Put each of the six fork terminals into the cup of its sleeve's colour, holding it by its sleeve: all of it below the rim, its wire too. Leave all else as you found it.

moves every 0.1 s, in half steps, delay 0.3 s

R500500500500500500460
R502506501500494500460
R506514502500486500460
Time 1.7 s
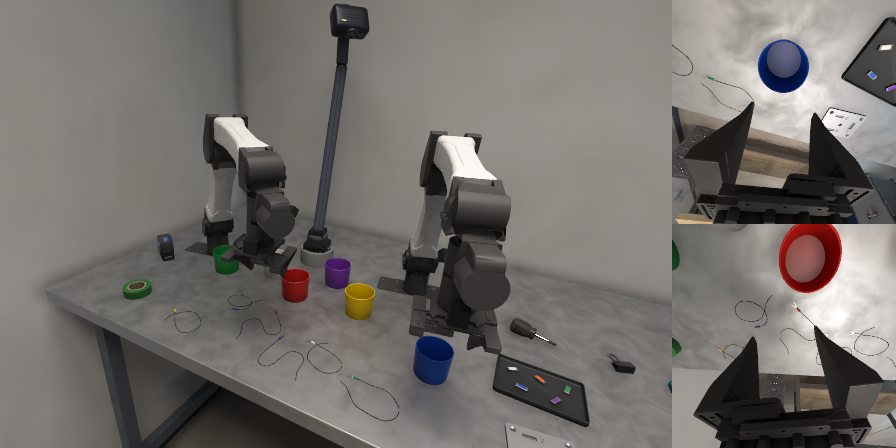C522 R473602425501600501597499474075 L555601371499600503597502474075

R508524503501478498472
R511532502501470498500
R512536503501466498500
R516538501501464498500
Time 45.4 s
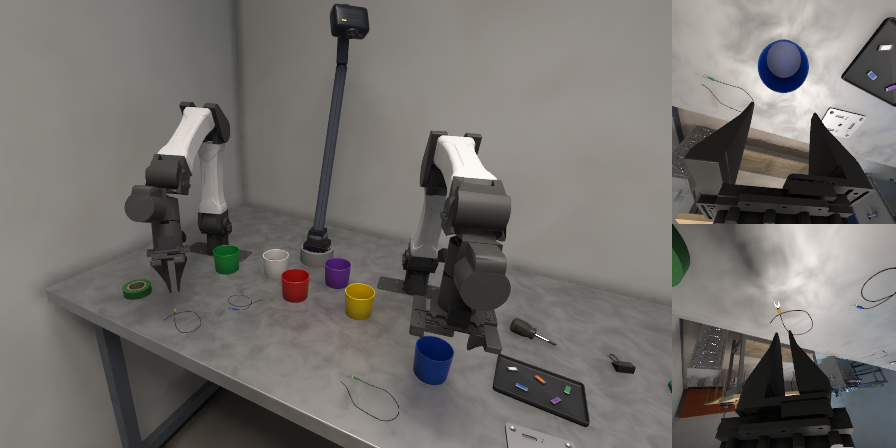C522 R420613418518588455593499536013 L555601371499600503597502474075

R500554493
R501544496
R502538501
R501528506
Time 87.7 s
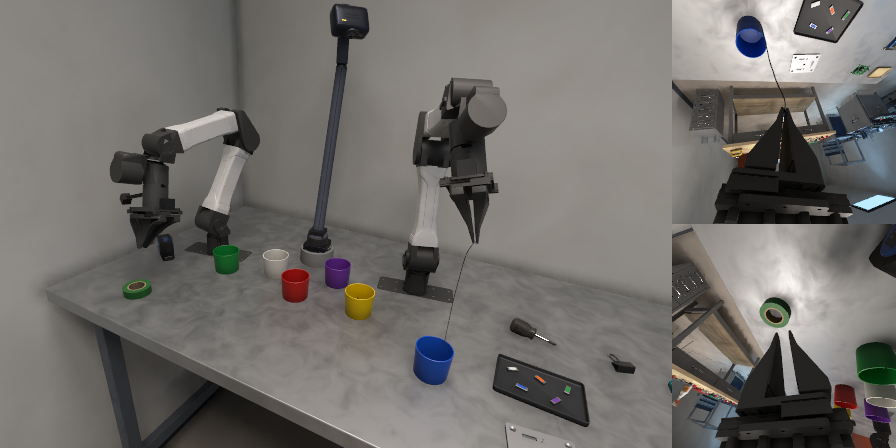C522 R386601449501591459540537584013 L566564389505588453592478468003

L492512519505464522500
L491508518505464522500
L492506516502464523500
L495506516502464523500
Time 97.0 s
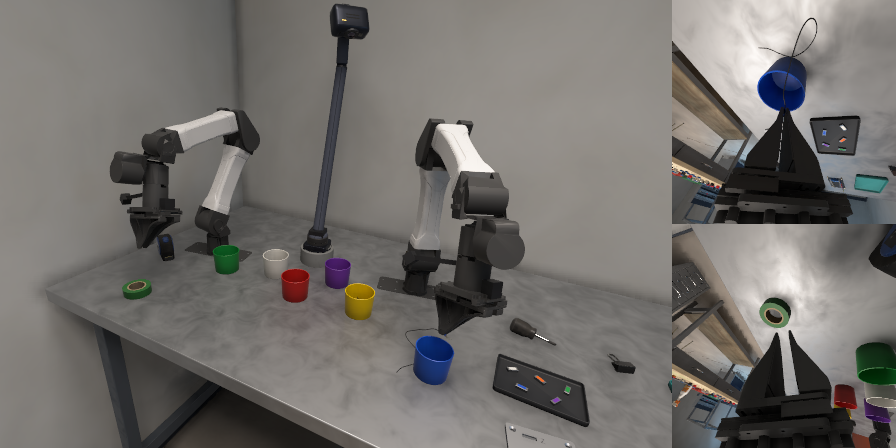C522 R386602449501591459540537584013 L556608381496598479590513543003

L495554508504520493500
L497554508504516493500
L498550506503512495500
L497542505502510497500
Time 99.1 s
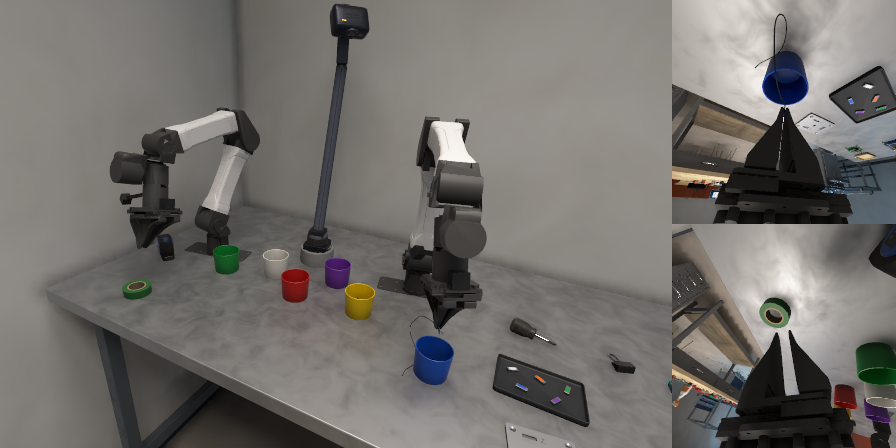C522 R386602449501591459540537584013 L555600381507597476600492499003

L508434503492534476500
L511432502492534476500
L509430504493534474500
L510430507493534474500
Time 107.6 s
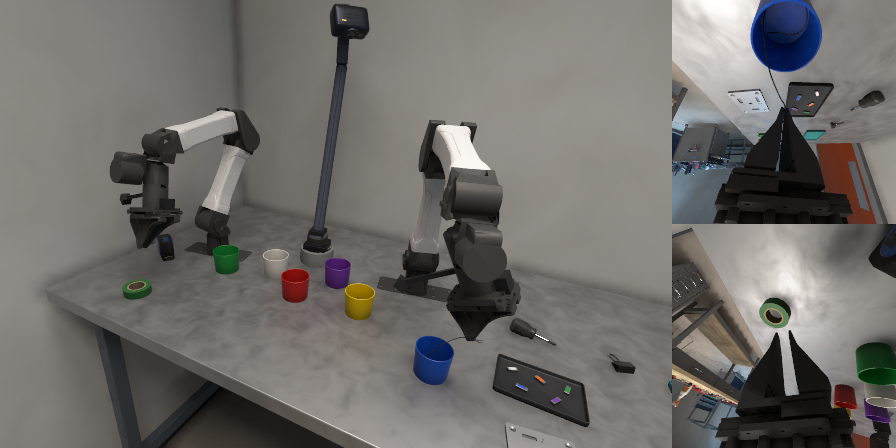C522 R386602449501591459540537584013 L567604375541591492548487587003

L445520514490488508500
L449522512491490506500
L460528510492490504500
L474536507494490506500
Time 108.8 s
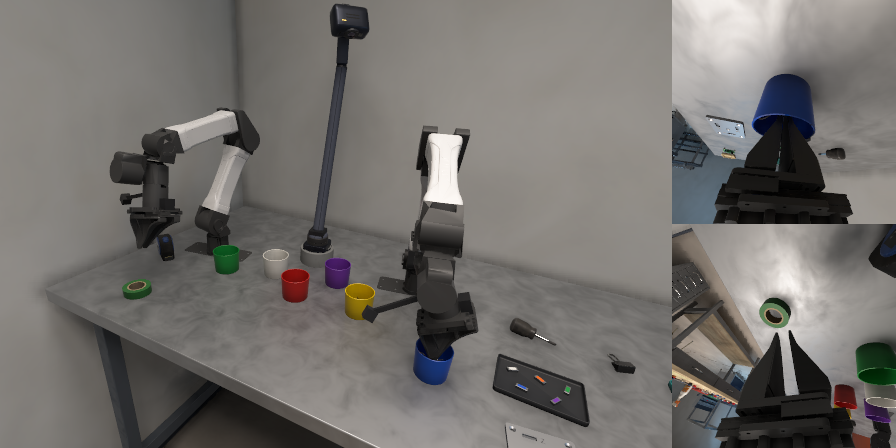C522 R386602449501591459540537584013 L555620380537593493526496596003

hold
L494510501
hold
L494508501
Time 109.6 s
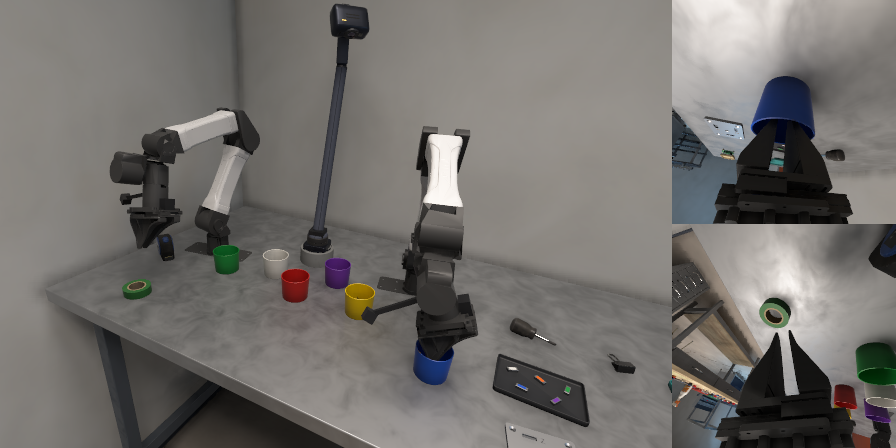C522 R386602449501591459540537584013 L555620381537593494527496596013

L473416497493508503500
L463412502496512502500
L456416509496516502500
L452422514498516503500
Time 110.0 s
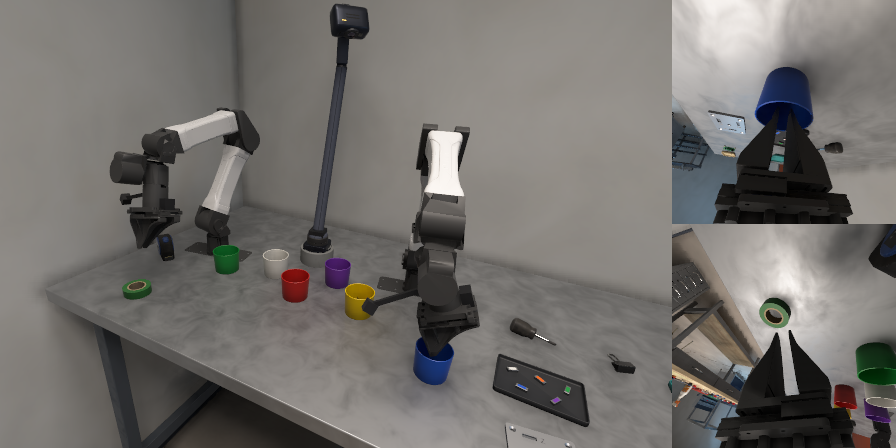C522 R386602449501591459540537584013 L554612380537593494528495596013

L456434516499516502500
L464448515499512502500
L478466512
hold
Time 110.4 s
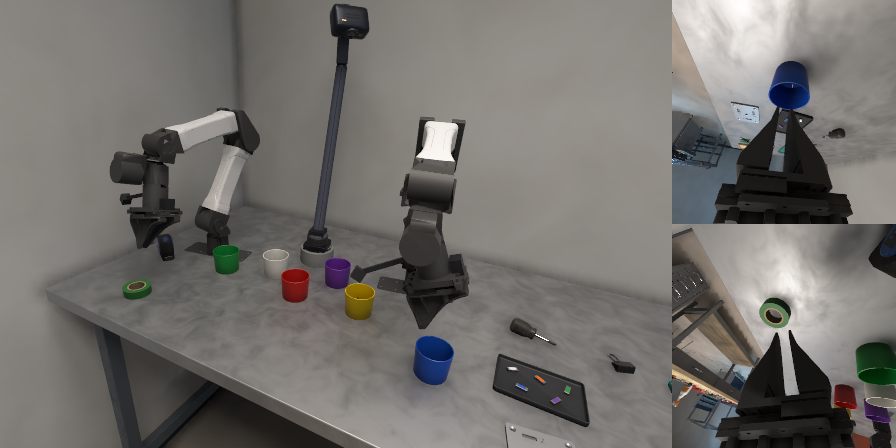C522 R386602449501591459540537584013 L546598382536593489538496592013

L496488502496500502500
hold
hold
R498502499500500500540 L496492502499500502540
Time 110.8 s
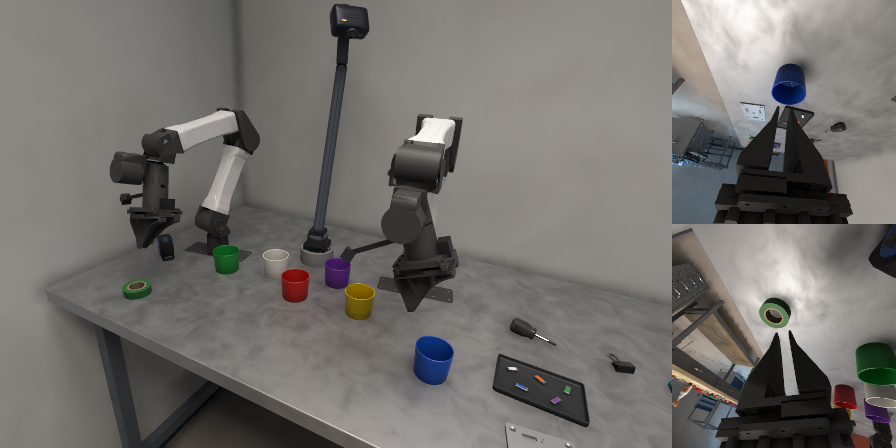C522 R386602449501591459540537584013 L543594383535593488542496591013

R498502499500500500540 L496492502499500502540
R498502499500500500540 L496492502497500501540
R498502499500500500538 L497492501497500501532
hold
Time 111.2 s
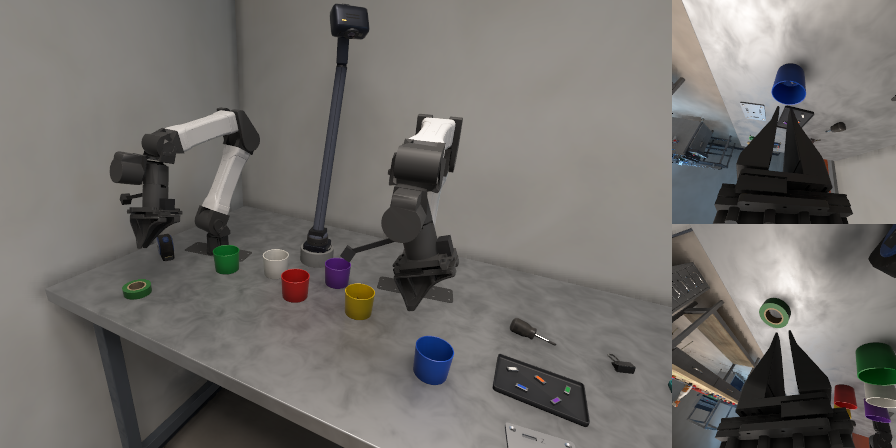C522 R386602449501591459540537584037 L543594383535593488542496591044

hold
hold
hold
hold
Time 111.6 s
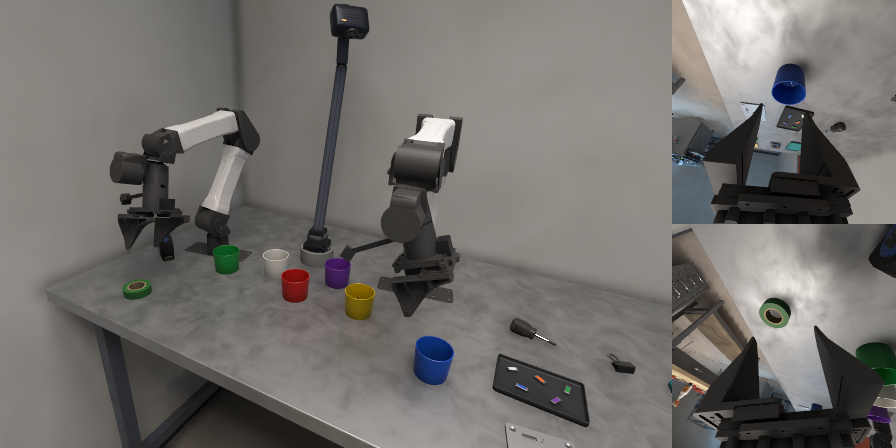C522 R386602449501591459540537584075 L543594383535593488542496591056

hold
hold
hold
hold
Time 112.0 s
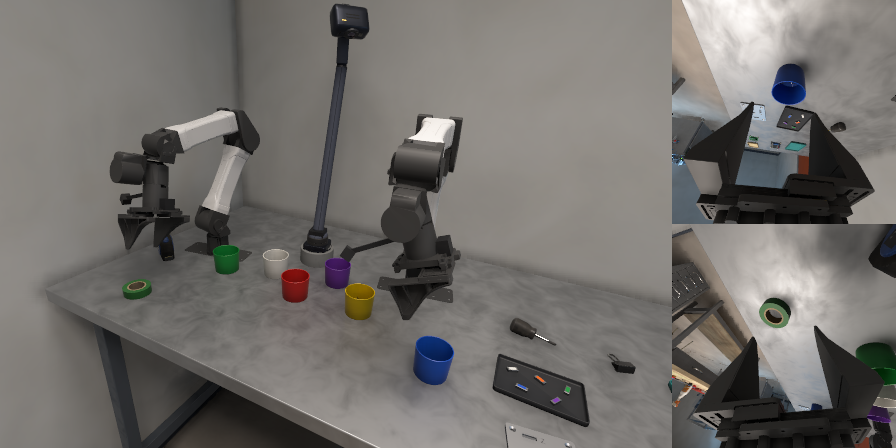C522 R386602449501591459540537584075 L543594383535593488542496591075

hold
hold
hold
hold
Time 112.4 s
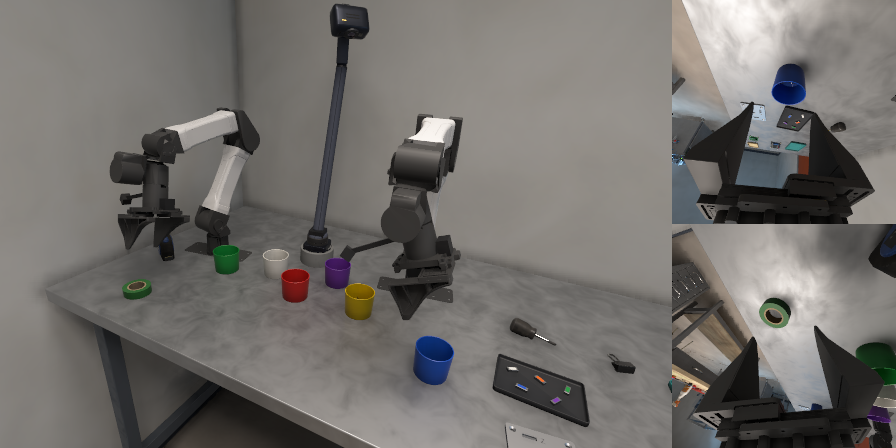C522 R386602449501591459540537584075 L543594383535593488542496591075

hold
hold
hold
hold
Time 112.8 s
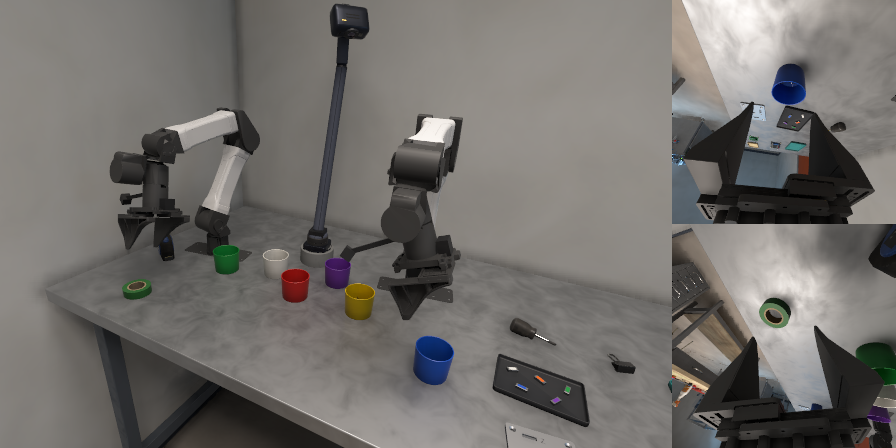C522 R386602449501591459540537584075 L543593383535593488542496591075

done
